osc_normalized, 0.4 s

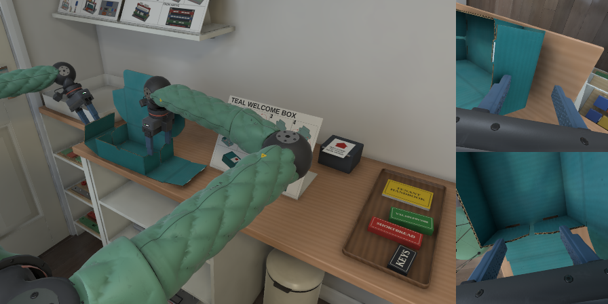R 739 135 84, 1 11 -99, 100 -1 1, 81. L 742 468 90, -1 -54 -84, 1 84 -54, 63. Base. Camera -24 -576 661, 75 43 -51, 50 -87 1

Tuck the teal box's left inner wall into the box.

[0.001, 0.003, -0.001, 0.000, 0.000, 0.000, -0.45, -0.004, -0.252, -0.021, -0.207, -0.004, 0.000, -0.54, 0.000, 0.000, 0.000]
